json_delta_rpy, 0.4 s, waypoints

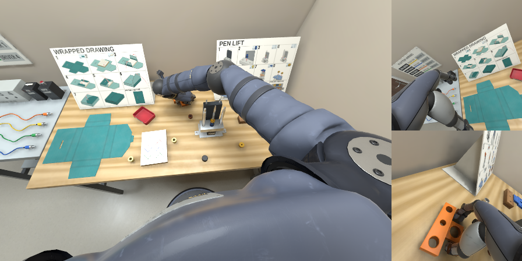R 643 -161 17, 18 -4 -98, -2 -100 3, 55, tips 15 12 125, 23 82 126, 6 82 125, -10 40 66, -22 39 59. L 508 342 458, 0 0 -100, -100 0 0, 96, tips 15 12 123, 23 -106 124, 6 -106 125, -10 -40 66, -21 -39 59. Base. Head -21 61. Camera 112 -24 641, 46 -18 -87, -36 -93 0

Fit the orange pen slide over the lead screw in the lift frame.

{"right": {"position": {"x": 0.0, "y": 0.3, "z": -0.1}, "rotation": {"roll": 0.0, "pitch": 0.2, "yaw": -0.1}, "grip": 0.51, "thumb": {"thumb_x": 1.0, "thumb_y": 1.2, "thumb_z": 0.0}, "index": {"index_x": -2.0, "index_y": -6.0, "index_z": 1.0}, "middle": {"middle_x": -3.0, "middle_y": -5.0, "middle_z": 2.0}, "ring": {"ring_x": -0.1, "ring_y": 0.1, "ring_z": -0.6}, "little": {"little_x": 0.2, "little_y": 0.0, "little_z": 0.3}}, "left": {"position": {"x": 0.1, "y": -0.1, "z": 0.0}, "thumb": {"thumb_x": 0.0, "thumb_y": -0.3, "thumb_z": 0.1}, "index": {"index_x": -0.6, "index_y": -0.1, "index_z": -0.1}, "middle": {"middle_x": -0.4, "middle_y": 0.0, "middle_z": 0.0}, "ring": {"ring_x": -0.1, "ring_y": 0.3, "ring_z": 0.4}, "little": {"little_x": 0.5, "little_y": 0.1, "little_z": 0.6}}, "head": {"pan": 0.1, "tilt": 0.0}}
